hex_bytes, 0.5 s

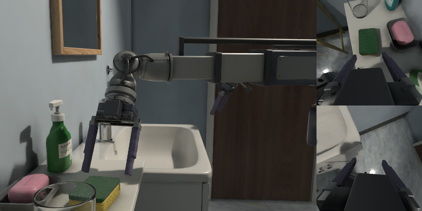R 262 245 1374, -36 91 22, 53 0 85, 80. L -102 227 604, -11 83 -55, -98 0 21, 80. Camera 1152, 0 16 99, 100 -1 0

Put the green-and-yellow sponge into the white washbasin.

80080180080080080000099A804A3F7F85CA801608
